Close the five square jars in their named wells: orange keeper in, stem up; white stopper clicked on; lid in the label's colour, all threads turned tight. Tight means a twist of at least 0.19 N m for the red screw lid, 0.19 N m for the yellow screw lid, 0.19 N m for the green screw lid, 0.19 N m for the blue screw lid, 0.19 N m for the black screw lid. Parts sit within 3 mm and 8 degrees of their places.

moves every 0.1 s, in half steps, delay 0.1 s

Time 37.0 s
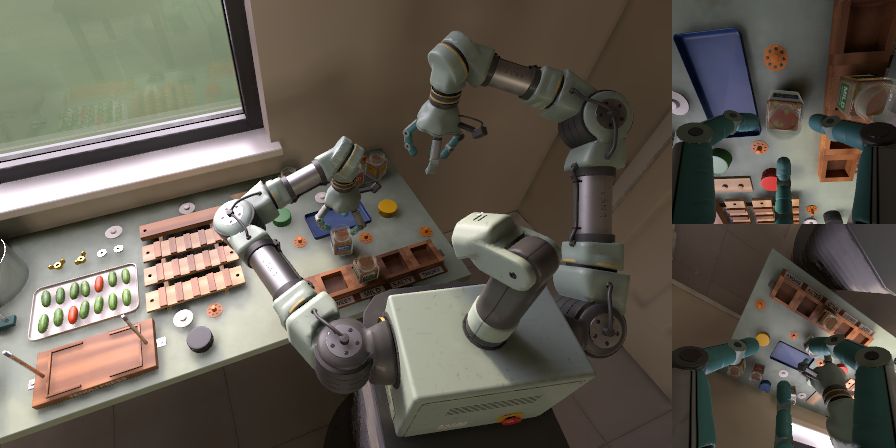C550 R558644428500600500407500463062t500461641i534519641m466519641e622602403 L509702428499600500573500432063t500539641i534480641m466480641e452660391

L500546500t500495494i496502494m504503494
L500548500i496502494m504503494
L502540498i496502495m504503495
L502530498i496503497m504502497
L502518498t500499499i496503498m504502498
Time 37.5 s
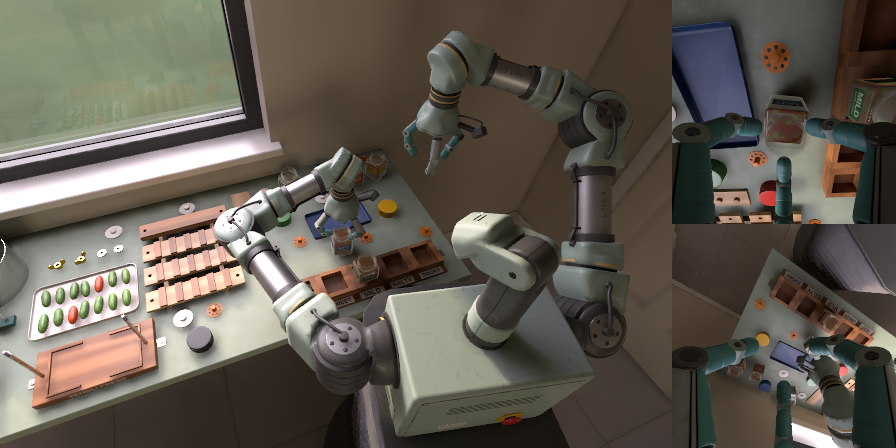C550 R558644428500600500407500463062t500461641i534519641m466519641e622602403 L509712428500600500574500432050t500534635i528483634m472484634e451667390

Lt500498498i496502499m499500500
Lt500497498i499500500
Lt500498501i495502498m503502499
Lt500492499i489506494m511506494
Lt500486497i483511490m518510490
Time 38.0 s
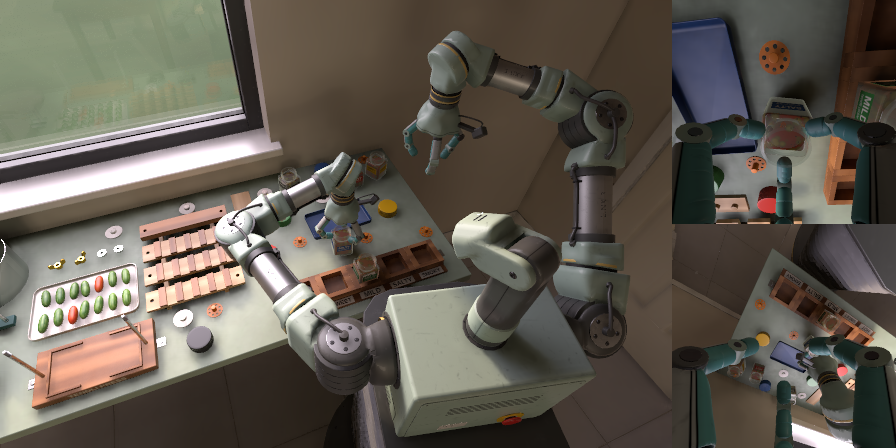C550 R558644428500600500407499463062t500461641i534519641m466519641e622602403 L509713428500600500573500432048t500533635i526485633m472484633e451668390

Lt500485495i483511489m519511489
R504498500 L500494498
R516498508502506500500 L500478500i484510490
R532498519502512500500 L500456500502498502500
R555496531500520500500 L502420498500488502500t500484493i485510492
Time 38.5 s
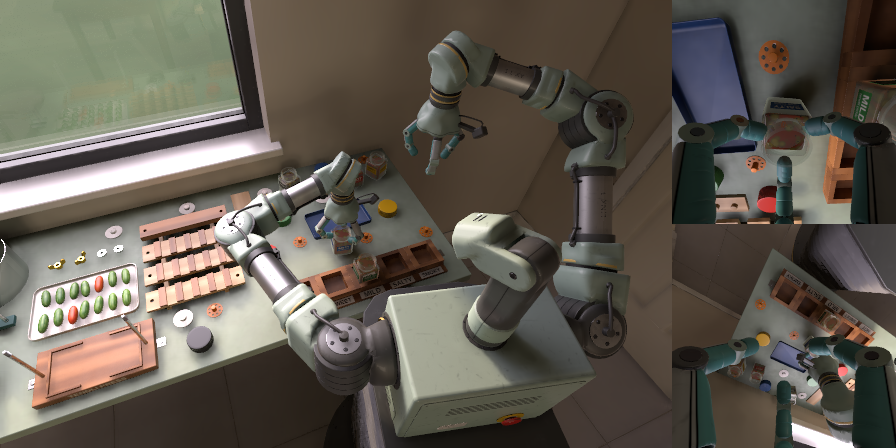C550 R559644429500600500406500465062t500461641i534519641m466519641e623602403 L509712428501600500574500432045t500533637i524486631m474486632e451666390

R573496542500526500500 L506392496500476500500t500484492m516509491
R579496546500528500500 L520378491500454500500
R573498544500526500500 L535384481500436500500
R553498531500520500500 L555414471500422500500e537446523
R535498521500514500500 L569444464500414500500e545464527
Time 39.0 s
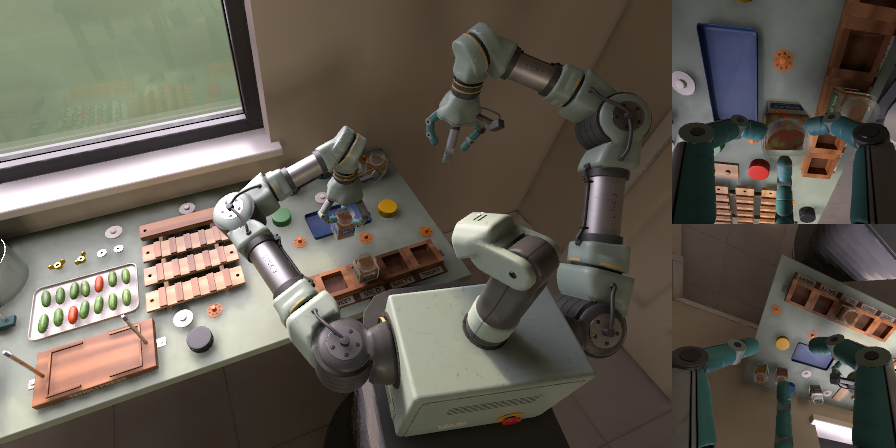C550 R573644438500600500402500483062t500461641i534519641m466519641e632603403 L512690427500600500590500457045t500533637i524486632m474486632e455651393

R518498508 L581468458500410500500e553478531
L583480454500406500500e561486534
L585486454500406500500e561488532
L583494454500406500500e563498532
L581508456502408500500t500483491i485510492m515509492e567510532
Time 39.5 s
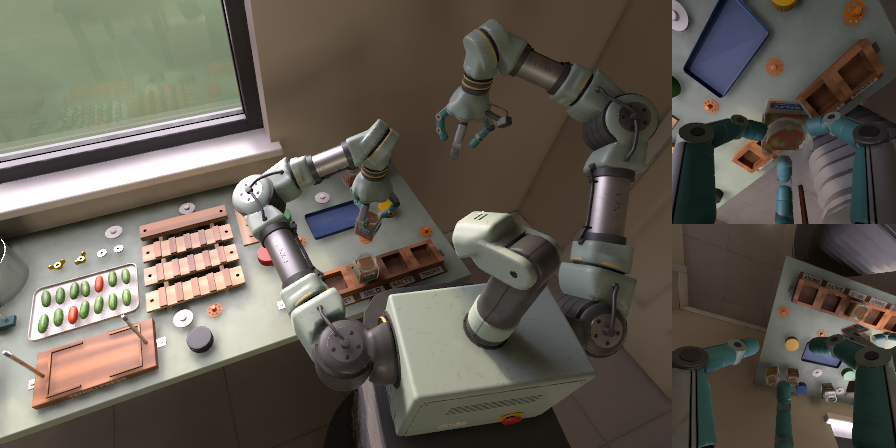C550 R577644440500600500401500487062t500461641i534519641m466519641e633603402 L529684418500600500597500523045t500533637i524486632m474486632e468648400

L577526458500408500500e563524530
L565554466500416500500e549540523
L551574473500428498500e542564519
L530578483500450498500
R498498498 L514566488500470498500
